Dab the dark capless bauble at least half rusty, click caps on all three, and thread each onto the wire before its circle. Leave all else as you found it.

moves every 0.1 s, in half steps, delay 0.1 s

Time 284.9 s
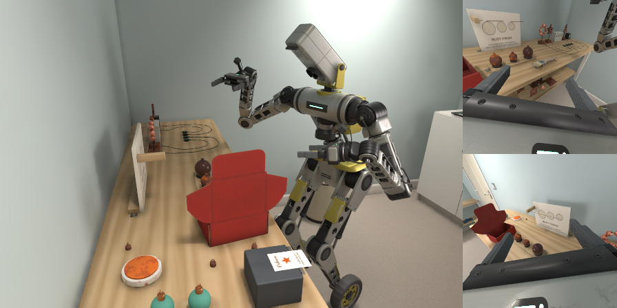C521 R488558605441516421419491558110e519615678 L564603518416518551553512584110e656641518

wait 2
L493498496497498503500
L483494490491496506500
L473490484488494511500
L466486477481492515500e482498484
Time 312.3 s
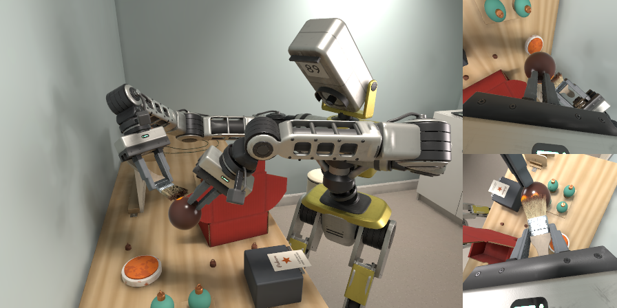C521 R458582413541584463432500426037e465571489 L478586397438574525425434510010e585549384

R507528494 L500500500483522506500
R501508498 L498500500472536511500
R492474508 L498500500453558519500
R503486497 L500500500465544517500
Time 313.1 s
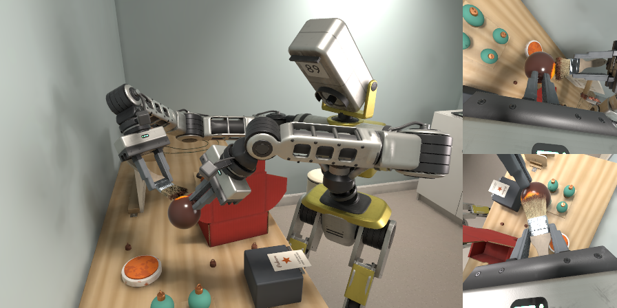C521 R457582413541584463432500426037e465571489 L478585397438574525466445576010e584552383

R507528494 L500500500481522509500
R501508498 L500500500470536513500
R492472508 L500500500453556519500
R504486499 L500500500464542515500
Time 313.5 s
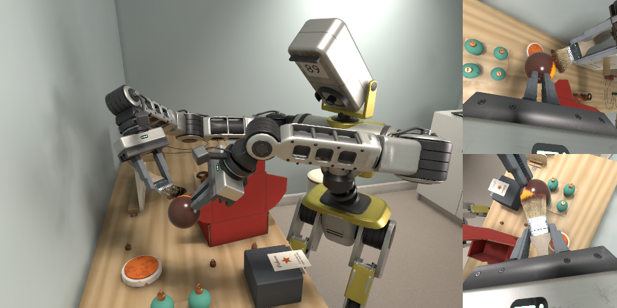C521 R457581414541584463432500426037e465570490 L478585397438574526502469595010e584555382

R517520484 L500500500487516505500
R506504492
R485468514
R469468532
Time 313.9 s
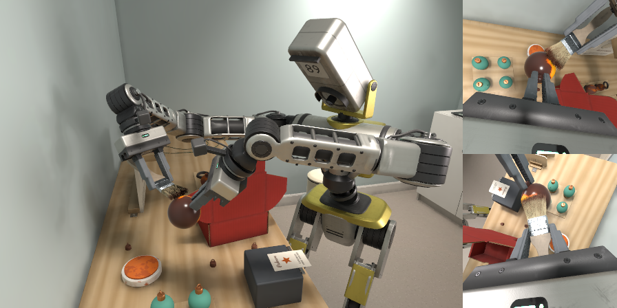C521 R458581413541584463432500426037e465571489 L478586397438574526510475596010e584556382

R459492536
R462504532
R475504525
R489500513
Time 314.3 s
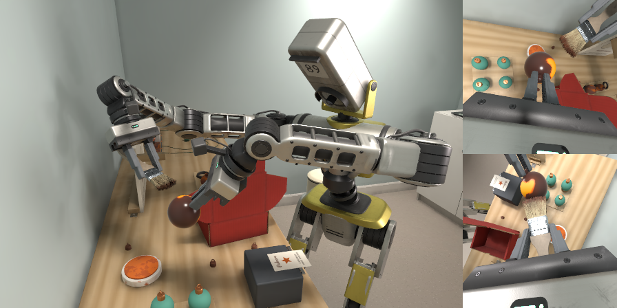C521 R450579420541584463432500426037e464568491 L478586397438574526510475596010e584556382

hold
hold
hold
R496512499503500503500 L500500500472534511500e500498502
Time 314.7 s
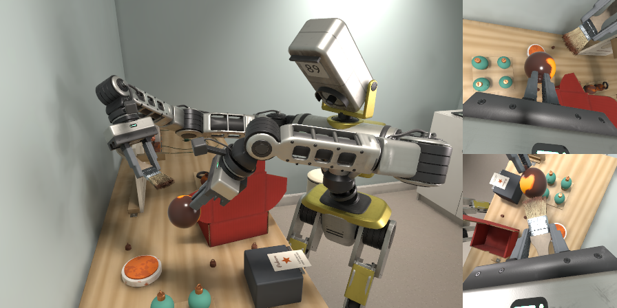C521 R449579421540584463432500426037e464568492 L478585397438574526510475596010e584556382

R490524500506500509500 L500500500449562520500
R482540500514500515500 L500500500463544515500
R476554502517500521500 L500500500487516505500
R471564501520500522500
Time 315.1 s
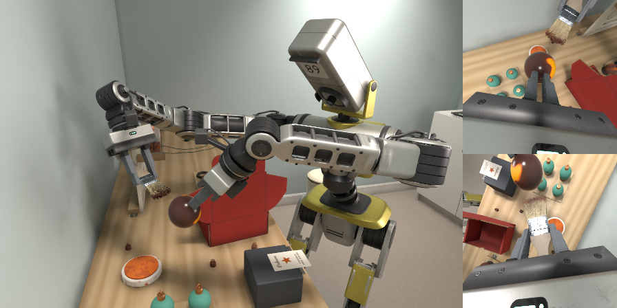C521 R446586421533589469432500426037e464569491 L479586397438574525539501592010e584556382

R467568502522500523500
R467570502525500525500
R467568502523500525500
R467566502523500525500
